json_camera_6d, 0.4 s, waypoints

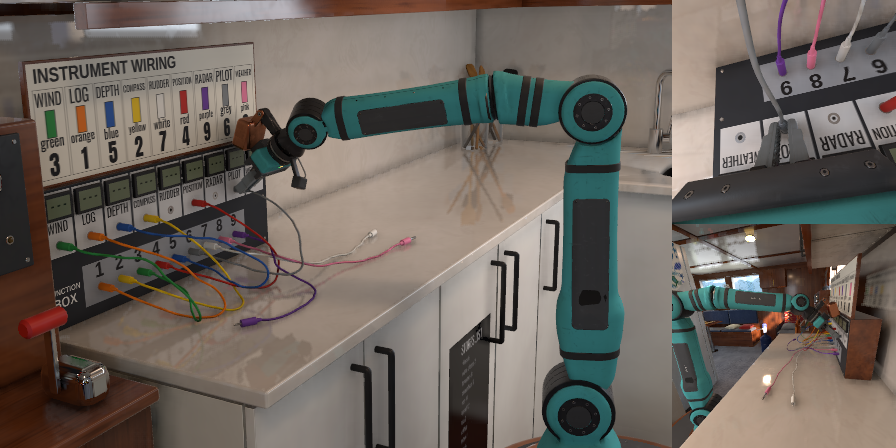R -198 -82 1862, -65 55 53, -50 22 -84, 12. Camera 541, -2 -97 -25
{"arm": {"position": [-0.198, -0.082, 1.862], "rotation": [0.577, 0.806, -0.128, -0.499, 0.224, -0.837], "gripper": 0.012}}

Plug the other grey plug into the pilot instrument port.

{"arm": {"position": [-0.199, -0.081, 1.863], "rotation": [0.572, 0.809, -0.131, -0.507, 0.224, -0.832], "gripper": 0.026}}
